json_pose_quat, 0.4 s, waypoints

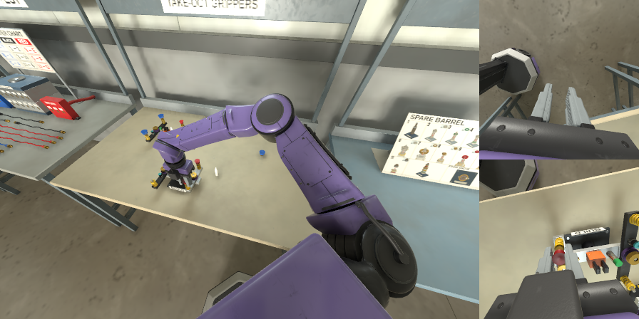R 549 -31 115, 0 0 -100, 70 71 0, 22. L 350 429 222, 0 0 -100, 96 27 0, 26. Base. Head -30 48. Camera 117 -39 669, 58 -33 -75, -50 -87 0
{"right": {"position": [0.549, -0.031, 0.115], "rotation": [0.000, -0.378, -0.926, 0.001], "gripper": 0.022}, "left": {"position": [0.350, 0.429, 0.222], "rotation": [0.002, -0.603, -0.798, -0.001], "gripper": 0.026}, "base": [0.000, 0.000, 0.000], "head": [-0.522, 0.844]}

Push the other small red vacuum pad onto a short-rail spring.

{"right": {"position": [0.549, -0.030, 0.102], "rotation": [0.000, -0.381, -0.925, 0.003], "gripper": 0.000}, "left": {"position": [0.350, 0.430, 0.221], "rotation": [0.001, -0.599, -0.801, -0.001]}}
